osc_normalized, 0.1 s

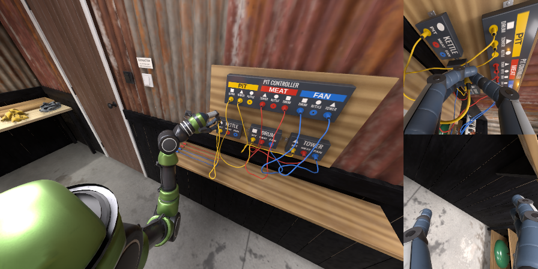R 383 -244 738, 85 -25 -47, 23 -63 74, 126, tips 0 -75 146, 12 74 147, -12 74 147. L 606 219 1233, 90 -37 -23, 8 -36 93, 0, tips 0 6 144, 12 1 142, -12 -14 148. Base. Head 27 34. Camera 110 41 1515, 73 38 -57, 46 -89 0

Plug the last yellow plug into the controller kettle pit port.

[0.000, 0.000, 0.000, 0.000, 0.000, 0.000, -1.00, 0.000, 0.000, 0.000, 0.000, 0.000, 0.000, 0.000, 0.000, 0.000, 0.072, -0.117, 0.049, -0.047, -0.037, -0.047, 1.00, 0.000, 0.000, 0.000, 0.000, 0.000, 0.000, 0.000, 0.000, 0.000, 0.000, 0.000, 0.000, 0.000, 0.000]
